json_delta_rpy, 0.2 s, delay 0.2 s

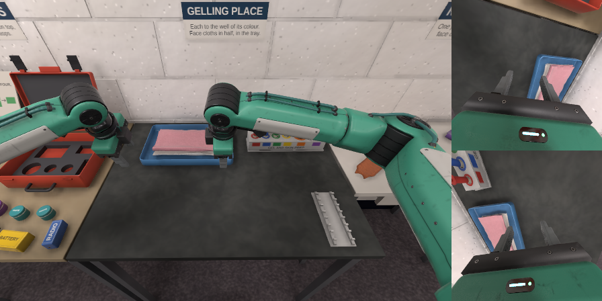R 564 9 953, 27 0 -96, -96 -1 -27, 60. L 568 297 953, 27 0 -96, 96 1 27, 60. Base. Head 0 44. Camera 137 2 1385, 72 0 -70, 0 -100 0

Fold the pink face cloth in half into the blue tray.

{"right": {"position": {"x": -8.4, "y": -1.6, "z": 2.5}, "rotation": {"roll": -0.4, "pitch": 0.6, "yaw": -0.4}}, "left": {"position": {"x": -8.6, "y": 1.9, "z": 2.2}, "rotation": {"roll": 0.1, "pitch": 0.7, "yaw": 0.0}}}
